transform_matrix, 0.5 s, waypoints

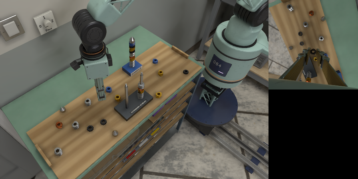R 882 -211 127, 2 0 -100, -47 -88 -1, 28. Camera 1145 269 858, -42 -43 -80, -72 69 0
matrix: 0.882 -0.470 0.024 0.882 -0.470 -0.883 -0.002 -0.211 0.022 -0.010 -1.000 0.127; gripper: 0.028

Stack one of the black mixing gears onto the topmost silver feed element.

matrix: 0.984 -0.178 -0.008 0.773 -0.178 -0.984 0.001 -0.181 -0.008 0.001 -1.000 0.223; gripper: 0.021
